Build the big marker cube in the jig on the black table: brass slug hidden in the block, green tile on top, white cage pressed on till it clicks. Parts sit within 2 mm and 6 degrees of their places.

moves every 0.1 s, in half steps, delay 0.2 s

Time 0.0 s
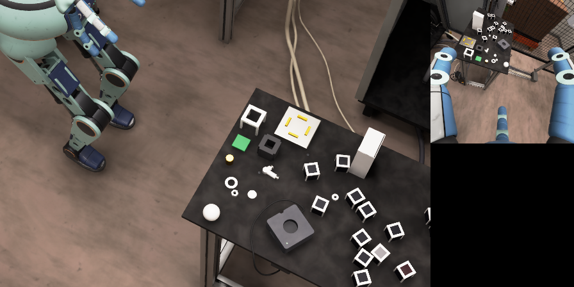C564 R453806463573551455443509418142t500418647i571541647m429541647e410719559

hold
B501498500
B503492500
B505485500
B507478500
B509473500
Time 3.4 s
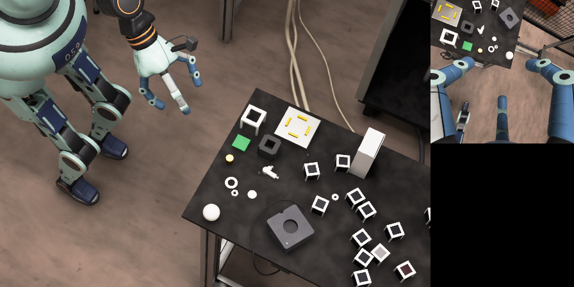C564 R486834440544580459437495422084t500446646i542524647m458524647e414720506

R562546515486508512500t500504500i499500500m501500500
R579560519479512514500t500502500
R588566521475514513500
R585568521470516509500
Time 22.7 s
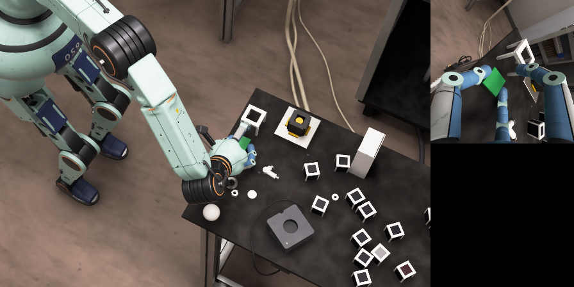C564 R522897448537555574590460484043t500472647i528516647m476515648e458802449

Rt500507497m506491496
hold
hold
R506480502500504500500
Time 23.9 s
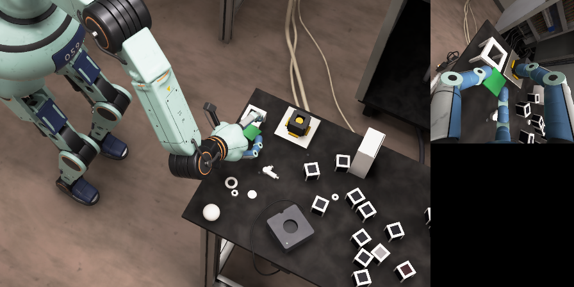C564 R528885450559555559581461456041t500473646i528516647m478515647e457784453

R525484510502536501500
R527484511501536498500
R527484511501536498500
R529486512500536500500
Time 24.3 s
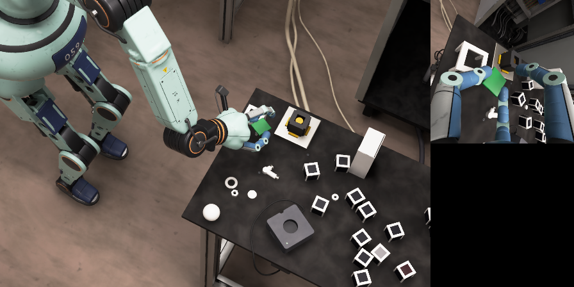C564 R534881451572555542566462436041t500473646i528516647m478515647e457774459

R529488512500536500500
R530490513500536500500
R530492513503536500500
R531492512503536500500
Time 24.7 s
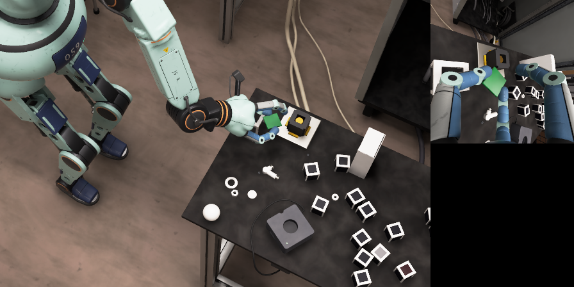C564 R540879453581555520546462420041t500473646i528516647m478515647e459767466

R531494512500536500500
R531496512500536500500
R531498512500536500500
R533500513500536500500
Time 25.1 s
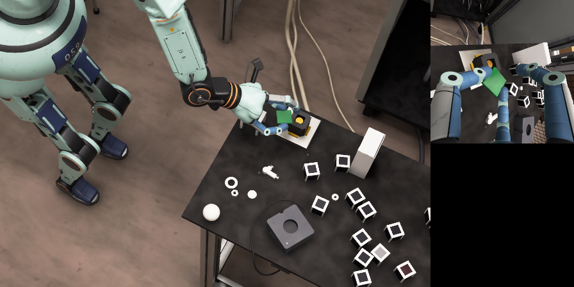C564 R547877455583555499523463410041t500473646i528516647m478515647e463764475

R533504513501538498500
R531512512500538497500
R527516511498536499500
R519516508500530500500
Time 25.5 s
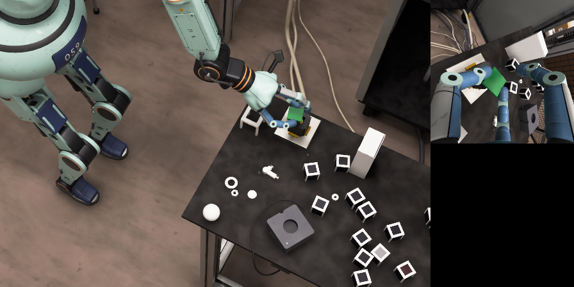C564 R554878457580555477498464407041t500473646i528516647m478515647e469764484

R509514505500520500500
R504512501500514500500
R503508500500510500500
R500504500
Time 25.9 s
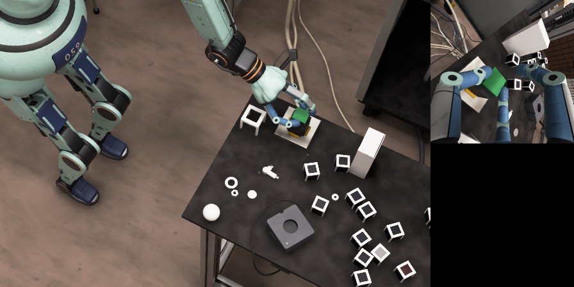C564 R557881458574555462480464409041t500473646i528516647m478515647e474768491

hold
hold
hold
R500502500500498500500
R498504499502496501500
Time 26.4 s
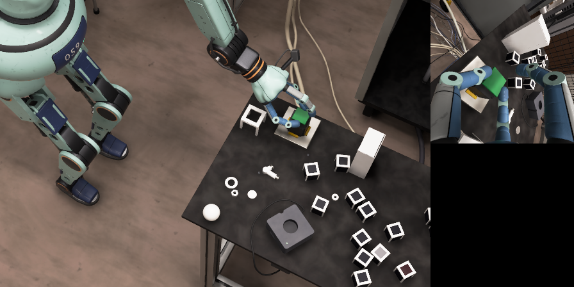C564 R557882458573555460477464410041t500473646i528516647m478515647e475769492

R498506496504496501500
R500508497
R500508500
hold
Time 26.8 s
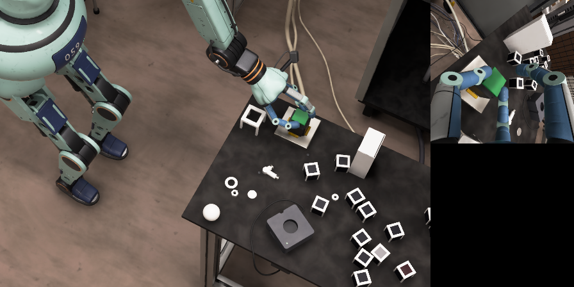C564 R557883458574556462480466408041t500473646i528516647m478515647e475769491

R500500500
hold
hold
Rt500500501m499499500
Rt500499500m501500500
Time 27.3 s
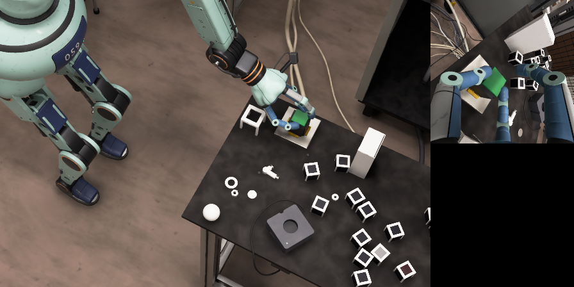C564 R557884458574556463480466408041t500473646i528516647m478515647e475770491

Rt500498500i502501500m498501500
Rt500497499i504502500m497502500
Rt500490500i509505500m488506500
Rt500488500i507504500m485507499
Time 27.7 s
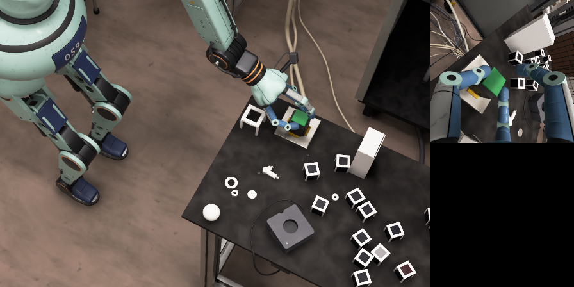C564 R557884458574556463480466408044t500471647i528517647m477516647e475770491

Rt500491500m488505499
Ri501501500m495501500
hold
Rm501499500
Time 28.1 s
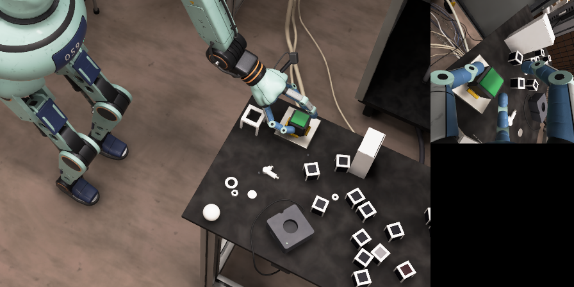C564 R557884458574556463480466408067t500459646i536521647m464522646e475770491

R492488501499500502500m501499500
R476468504
R449460511498498503500
R419468516496496505500
R400484518495496503500
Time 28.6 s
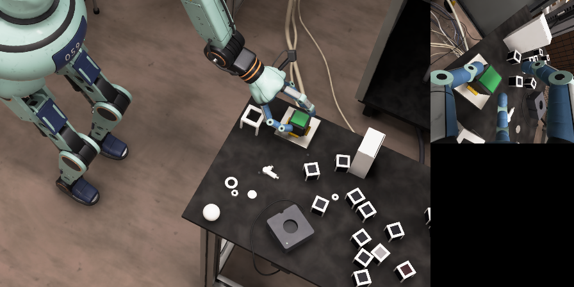C564 R555881458573556462480465409066t500459646i535521647m464521647e473766491

R393502520495496503500
R408518517496496505500
R436528511496498505500
R465526506
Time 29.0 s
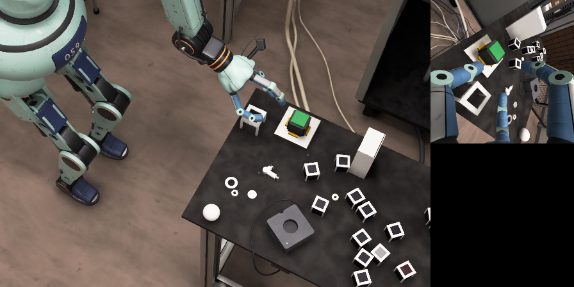C564 R534877462573557463484461409066t500459646i535521647m464521647e467757492

R486514502
hold
hold
hold
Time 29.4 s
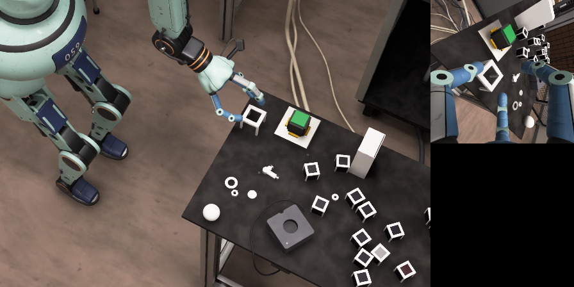C564 R525881464572558462485460410066t500459646i535521647m464521647e467758490

R512516494
R523532487
R524532486
R519522489
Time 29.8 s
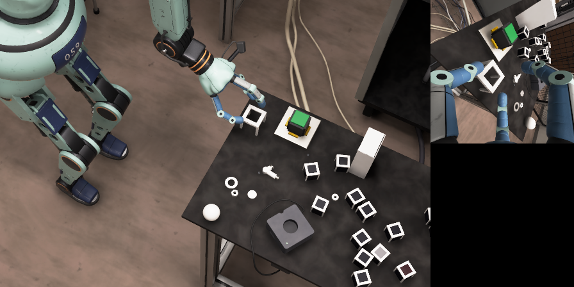C564 R527883463572558462485460410066t500459646i535521647m464521647e468760490

R509510495
hold
hold
Rt500507500m506496500
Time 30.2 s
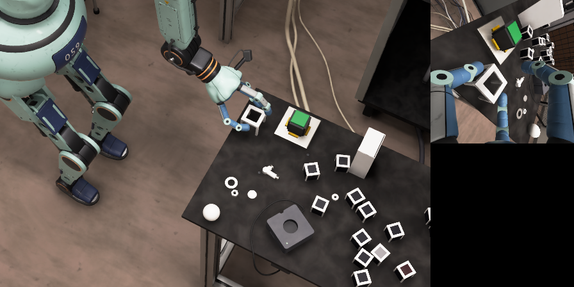C564 R530888461572558462485460410066t500459646i535521647m464521647e471765488

hold
hold
hold
Rt500503500m504498500
Rt500504500m505497499
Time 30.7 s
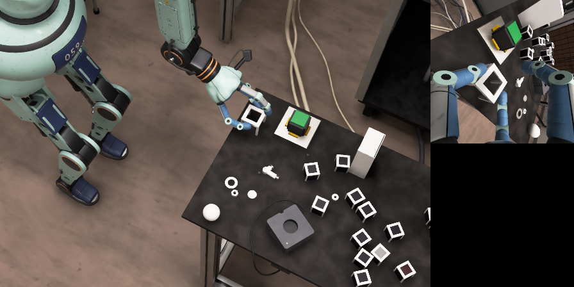C564 R530887461572558462485460410059t500465647i535521647m469518647e471765488

Rt500505500m507496499
Rt500505500m507494498
Rt500505499m506493498
Rm505491497
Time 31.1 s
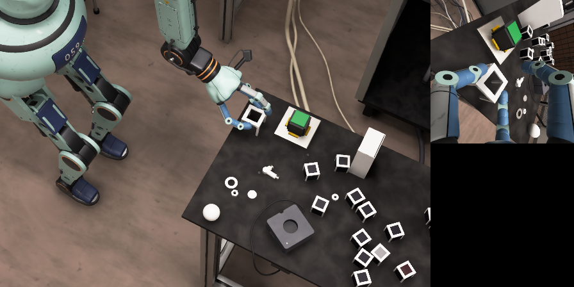C564 R530887461572558462485460410057t500466647i535521647m471519647e471765488

hold
hold
R504480498
R511456499
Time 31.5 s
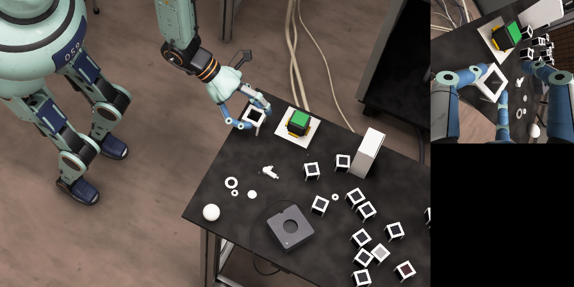C564 R530887461572558462485460410057t500465647i535521647m471518646e471765488

R528440497503500500500
R548436494504500498500
R566444493
R580454492502500497500
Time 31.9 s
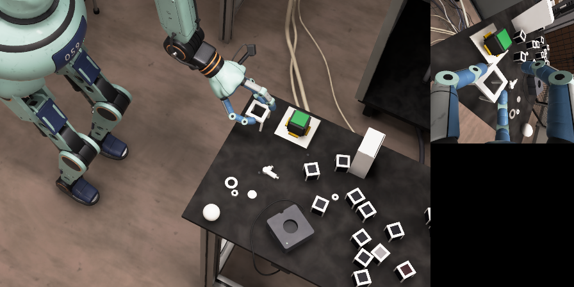C564 R533879461572558463485460409057t500465647i535521647m471517646e467758490

R580474492
R576490491501498498500
R555506492501498498500
R531514496501500498500
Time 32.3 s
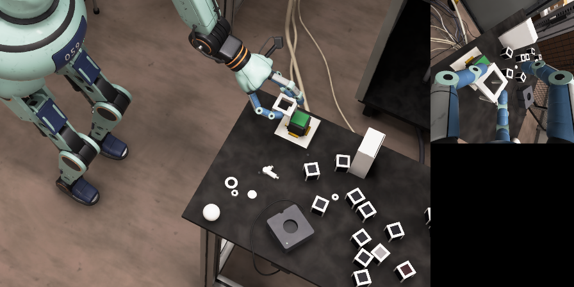C564 R549870459573558464484462409057t500465647i535521647m471517646e466756492

R513510500501500498500
hold
hold
hold
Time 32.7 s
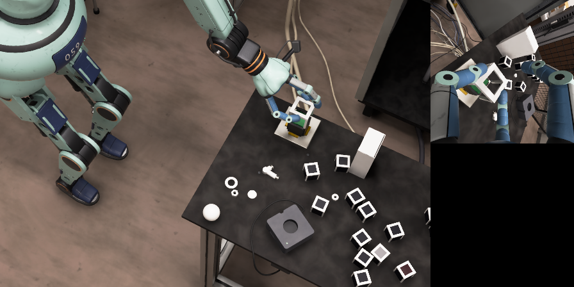C564 R557872458574558465485463408057t500465647i535521647m471517646e469760492

R500502500
R500504500
R500508500500498500500
R500510500
R500510500
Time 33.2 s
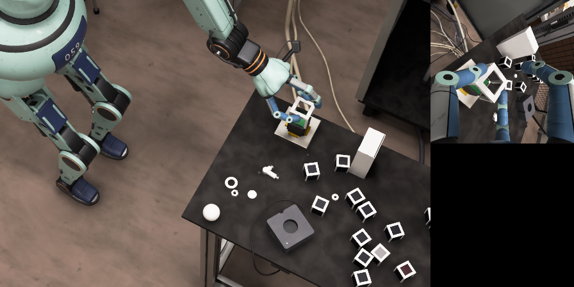C564 R557872458574557465485463408057t500465647i535521647m471517646e469761492

R500510500
R500510500
R500510500
R500510500
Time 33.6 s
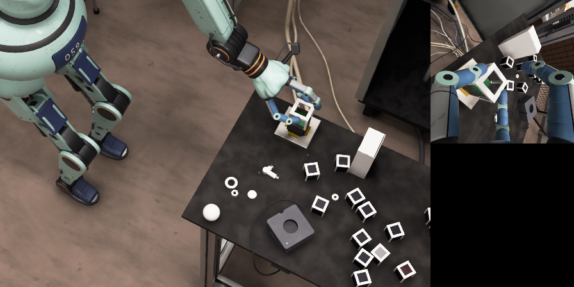C564 R557874458574557465485463408057t500465647i535521647m471517646e470762491

R500510500
R500510500
R500510500
R500510500
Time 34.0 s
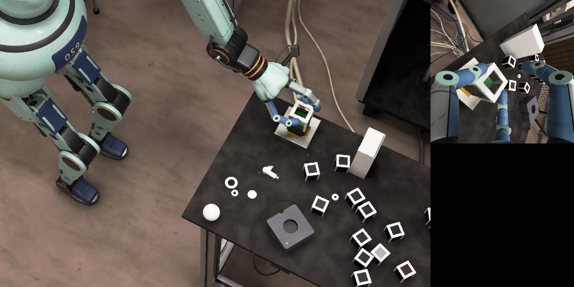C564 R557876458574557466485464408057t500465647i535521647m471517646e471764491

R500510500
R500510500
R500512500
R500512500
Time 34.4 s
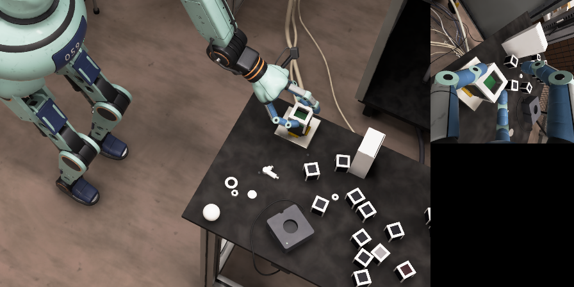C564 R557879458574557465485463408057t500465647i535521647m471517646e472766491

R498510499
R498510499
R500510500
R500510500
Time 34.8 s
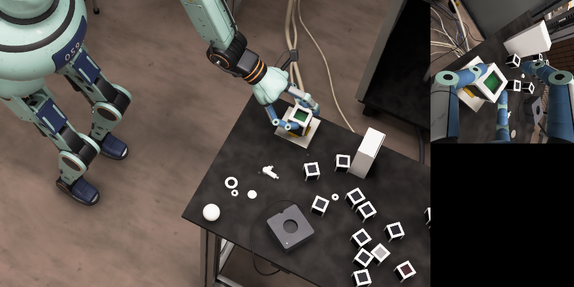C564 R557881457574557466486463408057t500465647i535521647m471517646e473767490

R500510500
R500510500
R500506500
hold
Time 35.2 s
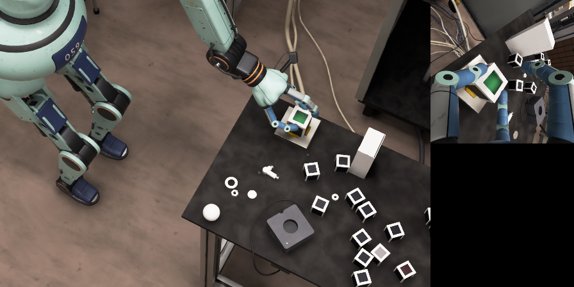C564 R557883457574557465486463408057t500465647i535521647m471517646e474769490

hold
Rt500500499m499500500
Rt500499500m500499500
Rt500498500i502501500m498501500
Rt500496500i503502500m497501500
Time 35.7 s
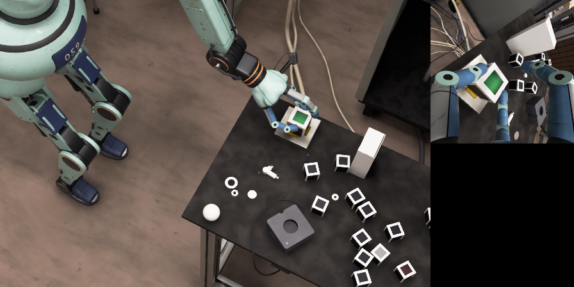C564 R557884457574557465485463408057t500465647i535521647m472518646e474770490

Rt500497500i501500500
Ri498499500
Rt500498500i497498500m497501500
hold
R500492500499502502500t500499499
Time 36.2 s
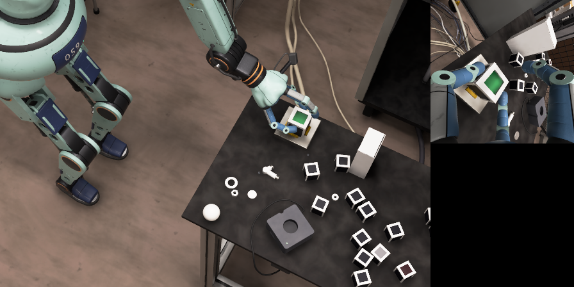C564 R557884457574557466485463408063t500461647i536521647m468519646e474770490

R499482504496502505500
R498482506
Rt500501500
hold
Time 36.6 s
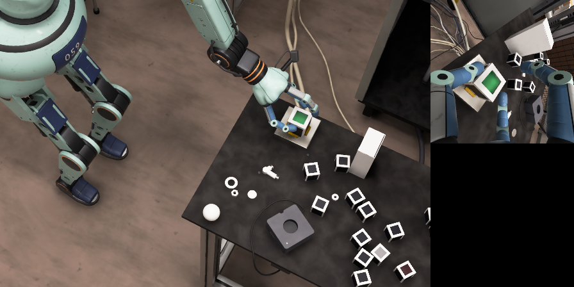C564 R557882458573558464485462409063t500460646i535520647m466520646e474768491

hold
Rt500511500i490494500m509494500
Rt500512500m510494500
Rt500512500i489494500m510494500
Rt500502500i497498499m502499500
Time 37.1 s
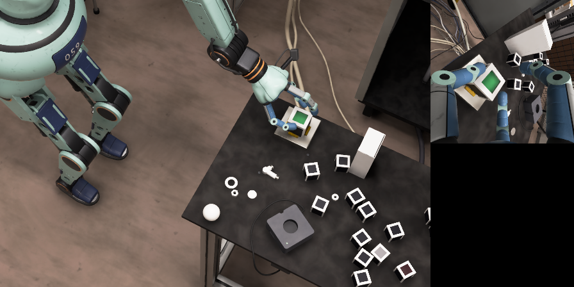C564 R557881458573558464486462409054t500466647i531518647m470518646e473767491

Rt500508497i489494496m510494496
Rt500502499i497498499m502498499
Rt500509497i489494496m511493496
Rt500500502i501501502m499500502
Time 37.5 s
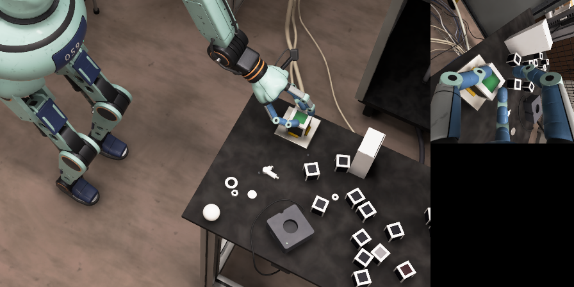C564 R557881458573558464485462409033t500475645i521512645m479513645e473767491

Rt500503500i495497499m504498499
Rt500496502i504502503m496503503
R500502500t500498501m497502502
R500506500
R500510500
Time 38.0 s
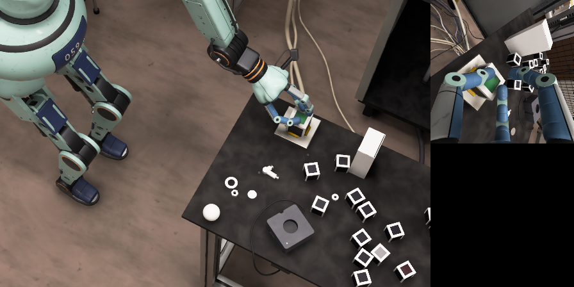C564 R557881458573558464485462409025t500478646i517510645m482510645e473767491

R500512500
R500516500499500502500m499499500
R500518500
R498522499t500498501
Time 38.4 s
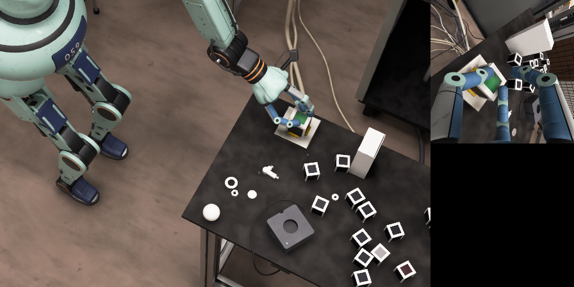C564 R557882458573558464485462409030t500477646i520512647m480513647e474768491

R498526496t500496502
R501502498500500500500m496496501
R500500497500500503500t500494503
Rt500494502m496496501
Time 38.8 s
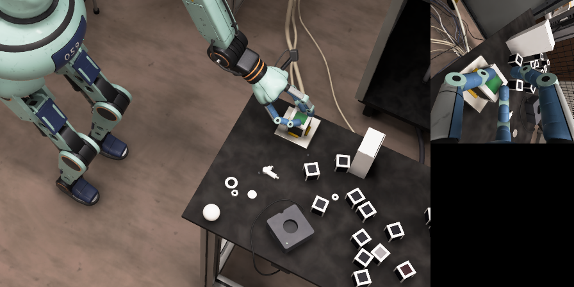C564 R557883459574557464485461409028t500480645i520512647m482515646e475769491

Rm496498501
hold
Rt500496501
R498504499t500494501i502501500m494500501
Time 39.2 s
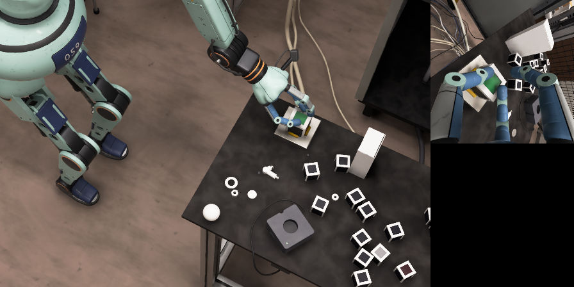C564 R557882458573558464486461409030t500476647i520512647m480511646e474768491

R494486501t500481500i513507500m482507500
R489460504t500466499i523513500m469515499
R475434513t500473499m474515499
R453422521t500489499m489509499
R435428531t500502500m500503500
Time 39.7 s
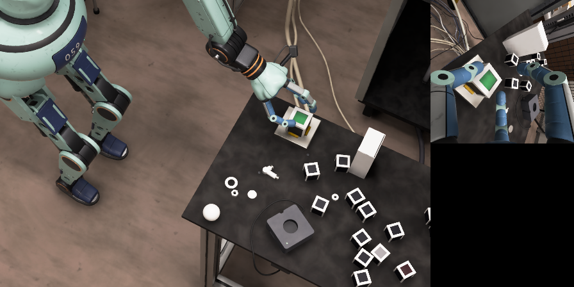C564 R556876459573558464486461409071t500453647i534520647m461519647e472765492

R426440536
R434458532
R447472525
R468486515
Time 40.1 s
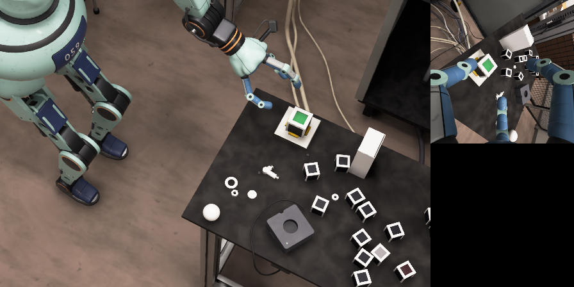C564 R541862466573558464486461409085t500449646i543525647m456525646e461748497

hold
hold
hold
hold
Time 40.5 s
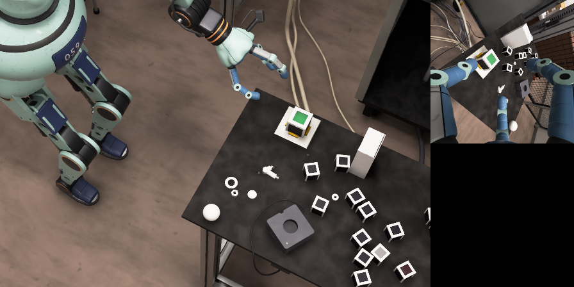C564 R536859469573558464486461409084t500450646i543525647m456525647e456743499

hold
hold
hold
hold
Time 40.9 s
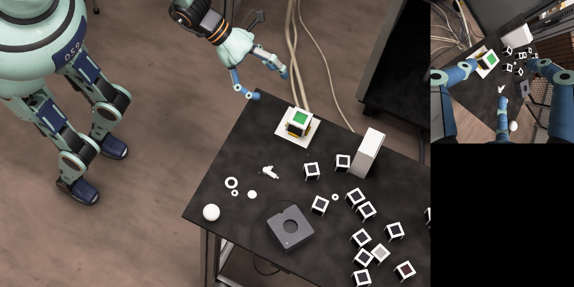C564 R536859469573558464486461409084t500450646i543525647m456525647e456743499

hold
hold
hold
